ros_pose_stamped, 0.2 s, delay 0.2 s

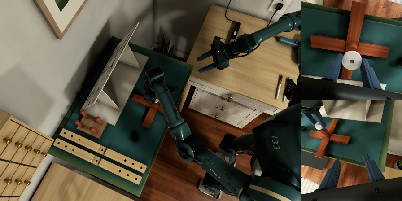R 457 -203 191, 60 38 -70, 54 -84 0, 48. L 574 14 117, -1 2 -100, -5 100 2, 38. Base. Camera 374 374 1117, 19 -32 -93, -87 -49 -2
right_pose: {position: {x: 0.4567, y: -0.2027, z: 0.1908}, orientation: {x: -0.886, y: -0.259, z: -0.370, w: 0.106}}
right_gripper: {position: 0.0484}
left_pose: {position: {x: 0.5740, y: 0.0141, z: 0.1168}, orientation: {x: 0.023, y: -1.000, z: -0.011, w: 0.006}}
left_gripper: {position: 0.0381}
base: {forward: 0.0000, left: 0.0000, turn_left: 0.000}

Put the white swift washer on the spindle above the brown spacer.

left_pose: {position: {x: 0.5739, y: 0.0140, z: 0.1056}, orientation: {x: 0.023, y: -1.000, z: -0.011, w: 0.006}}
left_gripper: {position: 0.0000}
base: {forward: 0.0001, left: 0.0000, turn_left: 0.000}
